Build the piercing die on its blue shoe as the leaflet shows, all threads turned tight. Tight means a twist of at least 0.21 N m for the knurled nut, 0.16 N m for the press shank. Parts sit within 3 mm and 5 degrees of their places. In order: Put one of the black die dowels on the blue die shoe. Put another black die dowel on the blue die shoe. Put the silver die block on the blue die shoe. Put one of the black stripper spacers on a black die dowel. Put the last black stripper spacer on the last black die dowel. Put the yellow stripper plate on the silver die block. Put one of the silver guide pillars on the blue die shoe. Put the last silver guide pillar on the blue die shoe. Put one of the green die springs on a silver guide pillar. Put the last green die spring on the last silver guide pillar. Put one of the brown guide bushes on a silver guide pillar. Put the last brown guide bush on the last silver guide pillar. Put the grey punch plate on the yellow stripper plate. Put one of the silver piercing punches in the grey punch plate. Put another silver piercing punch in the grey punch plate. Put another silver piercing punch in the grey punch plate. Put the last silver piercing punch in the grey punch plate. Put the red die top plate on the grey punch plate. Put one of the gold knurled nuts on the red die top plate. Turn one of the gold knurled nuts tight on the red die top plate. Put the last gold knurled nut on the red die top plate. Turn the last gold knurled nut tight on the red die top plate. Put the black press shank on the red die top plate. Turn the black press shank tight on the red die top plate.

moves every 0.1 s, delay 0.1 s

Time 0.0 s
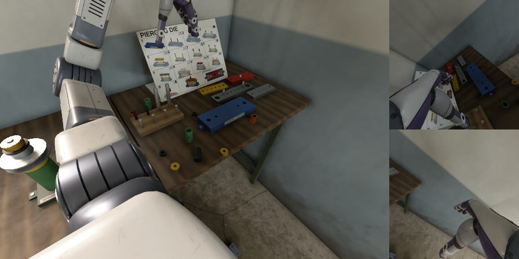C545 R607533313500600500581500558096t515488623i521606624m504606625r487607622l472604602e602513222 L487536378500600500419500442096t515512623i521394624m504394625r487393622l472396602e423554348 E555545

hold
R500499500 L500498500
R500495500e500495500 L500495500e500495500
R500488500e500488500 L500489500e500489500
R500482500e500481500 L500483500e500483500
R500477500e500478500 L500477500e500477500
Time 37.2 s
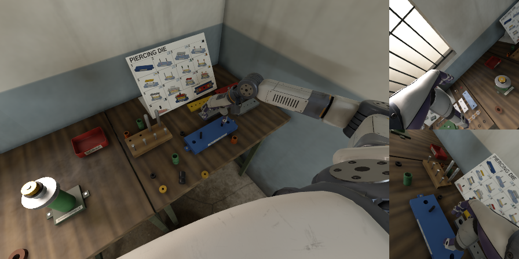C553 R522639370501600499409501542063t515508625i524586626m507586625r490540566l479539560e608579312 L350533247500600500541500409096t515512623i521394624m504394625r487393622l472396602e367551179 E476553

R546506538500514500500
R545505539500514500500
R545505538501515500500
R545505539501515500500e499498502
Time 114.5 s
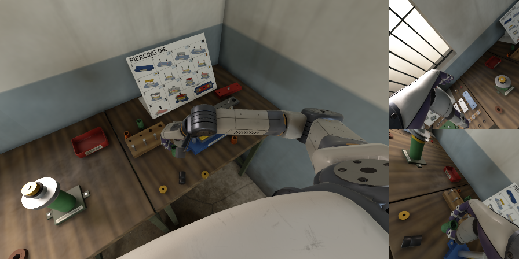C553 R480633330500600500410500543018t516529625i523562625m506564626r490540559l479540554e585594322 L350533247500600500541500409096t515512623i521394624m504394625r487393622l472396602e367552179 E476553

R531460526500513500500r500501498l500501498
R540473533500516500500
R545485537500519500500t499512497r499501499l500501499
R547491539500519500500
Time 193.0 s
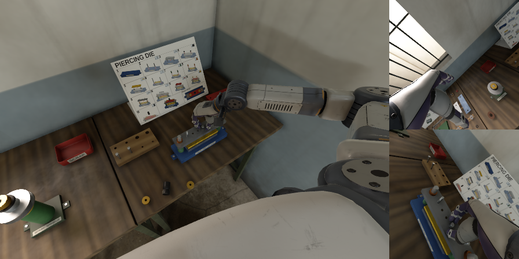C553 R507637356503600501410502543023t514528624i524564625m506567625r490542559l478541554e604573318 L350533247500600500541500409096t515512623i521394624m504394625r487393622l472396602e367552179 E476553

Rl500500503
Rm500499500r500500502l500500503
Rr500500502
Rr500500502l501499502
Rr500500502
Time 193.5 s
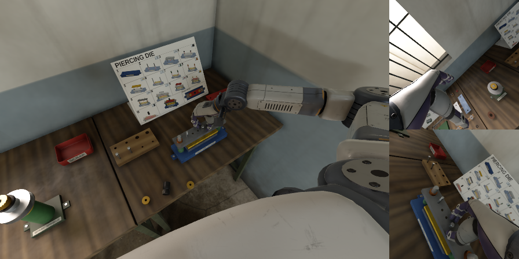C553 R507637356503600501410502543026t515526625i524567625m506567625r490540564l478539558e604573318 L350533247500600500541500409096t515512623i521394624m504394625r487393622l472396602e367552179 E476553

R499499500r500500502
R499495500
R498482500
R494470498
R478465495
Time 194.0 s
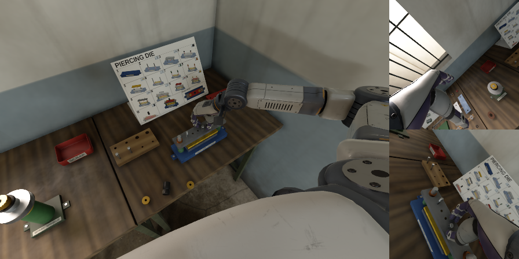C553 R507635356503600501410502543026t515526625i524567625m506567625r490540566l479539559e604573319 L350533247500600500541500409096t515512623i521394624m504394625r487393622l472396602e367552179 E476553

R462473490
R448488488
R444502487499500500500
R441508486499500501500
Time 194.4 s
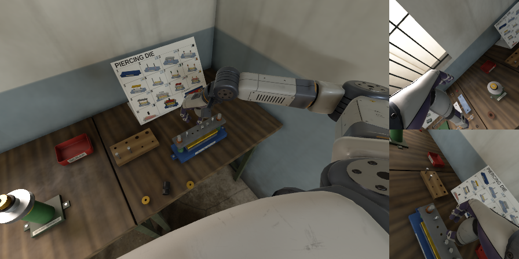C553 R495624353503600502410502543026t515526625i524567625m506567625r490540566l479539559e596574325 L350533247500600500541500409096t515512623i521394624m504394625r487393622l472396602e367552179 E476553

R442509485e448519519
R442509485e447517516
R442509485500500501500e445516513
R442509486
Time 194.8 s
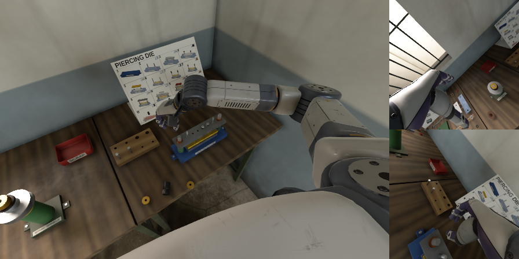C553 R472628347502600500410502543026t515526625i524567625m506567625r490540566l479539559e576583332 L350534247500600500541500409096t515512623i521394624m504394625r487393622l472396602e367552179 E476553

R442509486500500501500
R442509486
R444511486500500501500
R447517486
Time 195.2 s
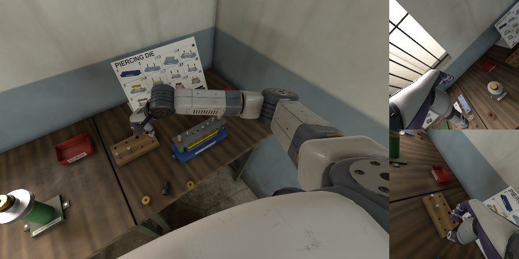C553 R450631341501600500410501543026t515526625i524567625m506567625r490540566l479539559e554588334 L350533247500600500541500409096t515512623i521394624m504394625r487393622l472396602e367552179 E476553

R455524488e458511491
R471529492500500501500e474511491
R488527497
R498517500
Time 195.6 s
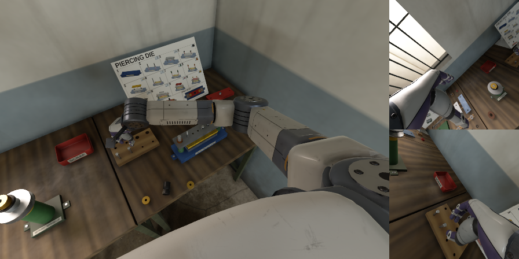C553 R433639337501600499410501543026t515526625i524567625m506567625r490540566l479539559e538593332 L350534247500600500541500409096t515512623i521394624m504394625r487393622l472396602e368552179 E476553

hold
hold
hold
R500507500
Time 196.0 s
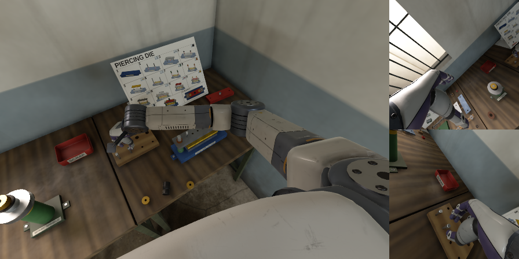C553 R432643337500600500410500543026t515526625i524567625m506567625r490540566l479539559e537594330 L350533247500600500541500409096t515512623i521394624m504394625r487393622l472396602e367552179 E476553

R500514500
R500518500
R500515501
R500510500
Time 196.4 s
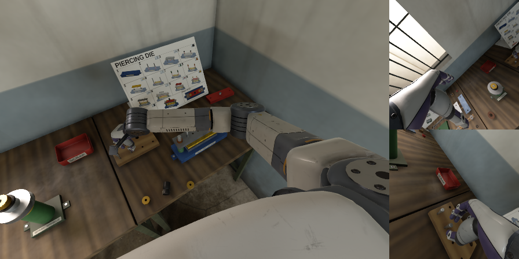C553 R432648337500600500410501543026t515526625i524567625m506567625r490540566l479539559e537596329 L350533247500600500541500409096t515512623i521394624m504394625r487393622l472396602e367552179 E476553

hold
hold
hold
Rt500506499i500496500m500495500
hold
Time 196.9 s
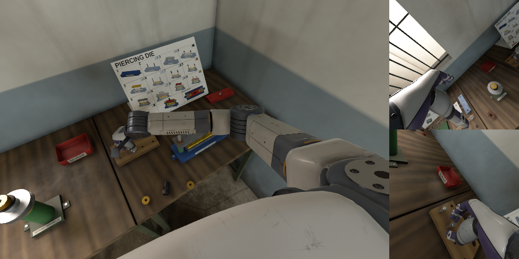C553 R432650337500600500410500543026t515526625i524567625m506567625r490540566l479539559e537597329 L350533247500600500541500409096t515512623i521394624m504394625r487393622l472396602e367552179 E476553

Rt500505500m500495500
Rt500503500i500496500m500495500
Rt500503500m500495500
Rt500504500i500496500m500495500
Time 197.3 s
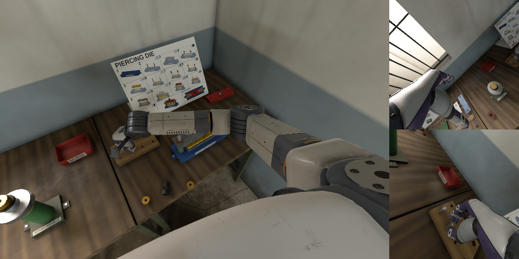C553 R432650337500600500410500543014t515532624i524563625m506561625r490540566l479539559e537597329 L350533247500600500541500409096t515512623i521394624m504394625r487393622l472396602e367552179 E476553

Rt500504500i500496500m500495500
Rt500504500i500496500m500495500
Ri500496500m500494500
Rt500503499i499499500m500499499
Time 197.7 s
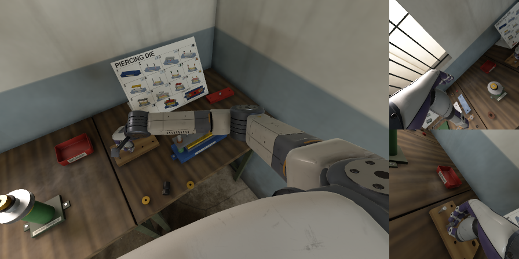C553 R432650337500600500410500543006t515536625i524558625m506555626r490540566l479539559e537597329 L350533247500600500541500409096t515512623i521394624m504394625r487393622l472396602e367552179 E476553

Rt500508497i499498499m500498498r500500498l500501498
Rr500500497l500500497
R500498500t500508498i499495499m500497499l501500497
R500486500t500506498i499495498r500500497l501500498
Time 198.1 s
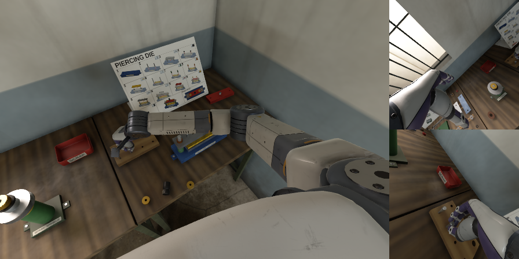C553 R432650337500600500410500543004t515538624i524559626m507554625r490540564l479539558e537597329 L350533247500600500541500409096t515512623i521394624m504394625r487393622l472396602e367552179 E476553

R501471501r500500497l500500498
R508458502t501507498l500500498
R518454503500500500500r500500497l500501498
R533461507e532481513
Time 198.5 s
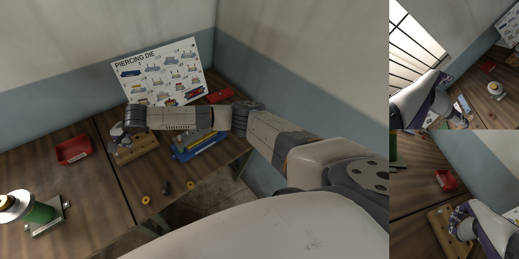C553 R433641337500600500410500543003t515537624i524558625m507554625r491540561l479539555e538594331 L350534247500600500541500409096t515512623i521394624m504394625r487393622l472396602e367552179 E476553

R546474509e544484510
R554483512r499501499l500501499e553487506
R556488512e555489501
R556490512e556487497
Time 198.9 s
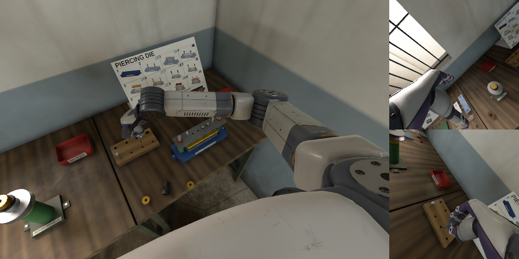C553 R448629340500600500410500543003t515537624i524558625m507554625r490540559l479540553e553588335 L350534247500600500541500409096t515512623i521394624m504394625r487393622l472396602e367552179 E476553

R556491511r500501499e556484494
R556490511e555484490
R557490512e554482487
R557490512
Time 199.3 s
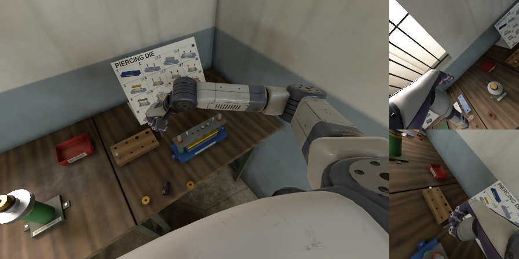C553 R470625345500600500410500543003t515537624i524558625m507554625r490541558l478541553e575583333 L350534247500600500541500409096t515512623i521394624m504394625r487393622l472396602e367552179 E476553

R556490512
R555491512
R551493511
R539502508
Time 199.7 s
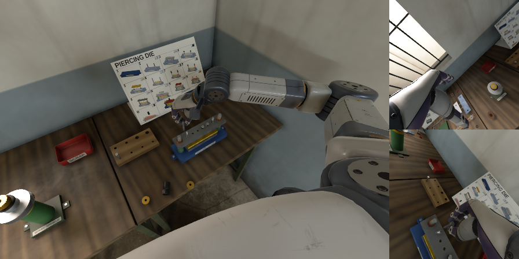C553 R491621350500600500410500543003t515537624i524558625m507554625r490542558l478541553e595575325 L350533247500600500541500409096t515512623i521394624m504394625r487393622l472396602e367552179 E476553

R524511505
R510512503
hold
hold
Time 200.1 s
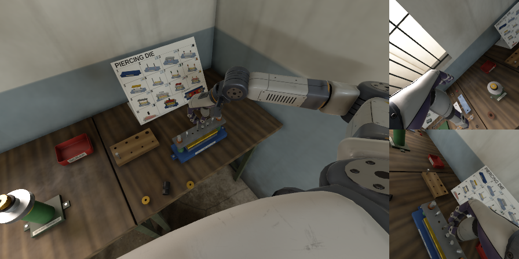C553 R502624352500600500410500543003t515537624i524558625m507554625r490542558l478541553e604571320 L350533247500600500541500409096t515512623i521394624m504394625r487393622l472396602e367552179 E476553

hold
hold
R500500501499500501500
R500501503497500501500
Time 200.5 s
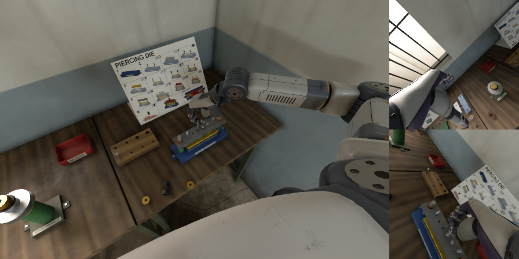C553 R502624352500600500410500543003t515537624i524558625m507554625r490542558l478541553e604571320 L350533247500600500541500409096t515512623i521394624m504394625r487393622l472396602e367552179 E476553

R500502504496500502500
R500504502
R500506500
R500507499
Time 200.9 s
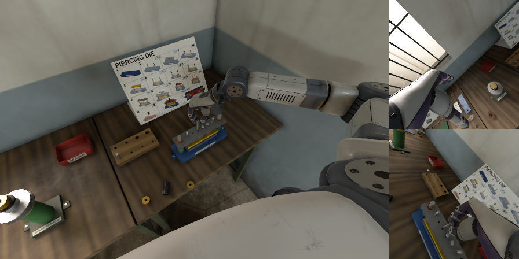C553 R502625353498600496410500543003t515537624i524558625m507554625r490542558l478541553e604572320 L350533247500600500541500409096t515512623i521394624m504394625r487393622l472396602e367552179 E476553

R500506500
R500506500
R500505500
hold
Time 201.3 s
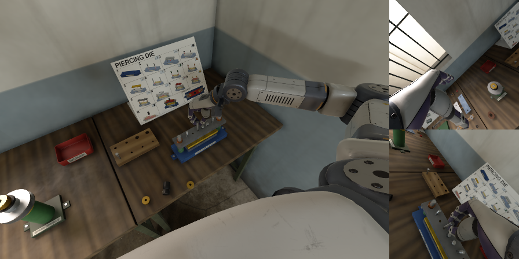C553 R502627353498600496410500543003t515537624i524558625m507554625r490542558l478541553e604572320 L350533247500600500541500409096t515512623i521394624m504394625r487393622l472396602e367552179 E476553

hold
hold
R500507500
R500514500
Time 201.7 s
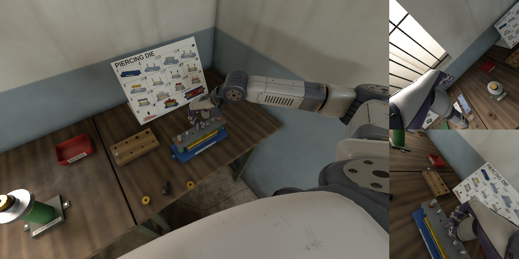C553 R502628353498600496410500543003t515537624i524558625m507554625r490542558l478541553e603573320 L350533247500600500541500409096t515512623i521394624m504394625r487393622l472396602e367552179 E476553

R500519500
R500517500
R500512499
hold
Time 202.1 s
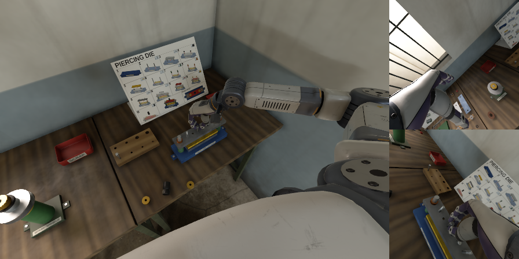C553 R502634353498600496410500543003t515537624i524558625m507554625r490542558l478541553e603575319 L350533247500600500541500409096t515512623i521394624m504394625r487393622l472396602e367552179 E476553

hold
hold
R500500500
R500502500
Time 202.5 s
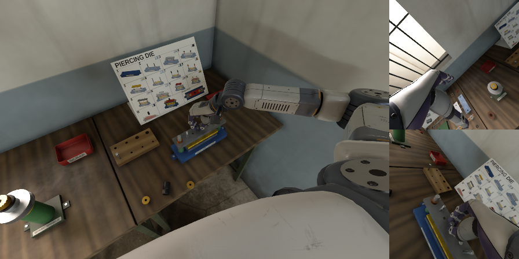C553 R502635353498600496410500543003t515537624i524558625m507554625r490542558l478541553e603575319 L350533247500600500541500409096t515512623i521394624m504394625r487393622l472396602e367552179 E476553

R500504500
R500506500
R500506500
hold
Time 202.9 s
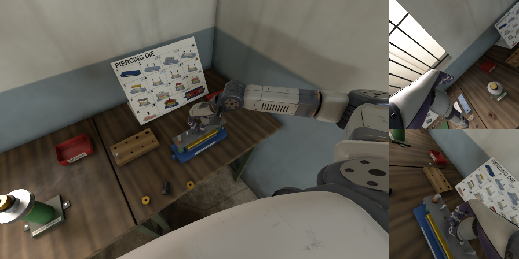C553 R502637353498600496410500543003t515537624i524558625m507554625r490542558l478541553e603576319 L350533247500600500541500409096t515512623i521394624m504394625r487393622l472396602e367552179 E476553

hold
R500500500
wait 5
Rt500504499i500498499m500498499
Rt500501500i500499500m500499500
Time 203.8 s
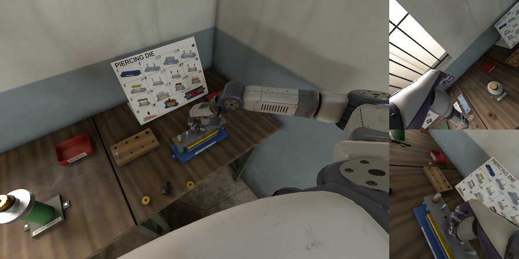C553 R502637353498600496410500543003t515537624i524558625m507553625r490542558l478541553e603576319 L350533247500600500541500409096t515512623i521394624m504394625r487393622l472396602e367552179 E476553

Rt500498500i500502500m500502500
Rt500496500i500504500m500505500
R500500500t500491500i500510500m500514500r500500502l500499501
Rt500491500m500514500r500500503l500499504
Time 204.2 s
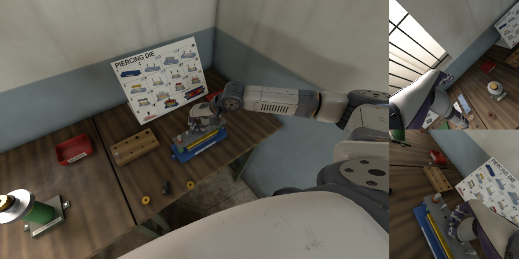C553 R502637353498600496410500543010t515534624i524561625m507557625r490542558l478541553e603576319 L350533247500600500541500409096t515512623i521394624m504394625r487393622l472396602e367552179 E476553

Rt500494500i500504500m500509500r500499504
Rm500502500r500500504l500500503
hold
Rr500500502l500500502
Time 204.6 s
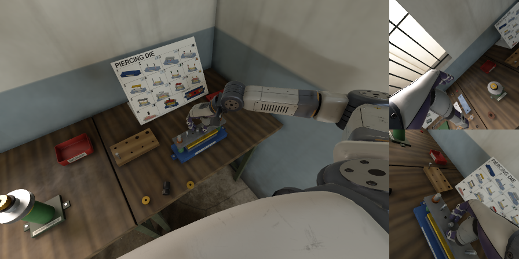C553 R502637353498600496410500543026t515526624i524567625m507568625r490541563l478540557e603576319 L350533247500600500541500409096t515512623i521394624m504394625r487393622l472396602e367552179 E476553

Rr500500502
R500499500
Rr500500502
Rr500499501l501499501
R500493500r500499501
R499481500
